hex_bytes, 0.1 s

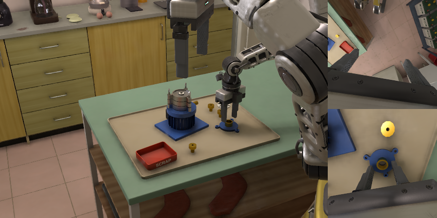R 228 752 1280, 0 100 0, 81 0 59, 44. L 47 274 686, 0 100 0, -37 0 -93, 110. Base. Camera 804, -1 49 87, 100 3 0

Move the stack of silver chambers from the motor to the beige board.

8097F36D9800800800988800800800800800800000800800800
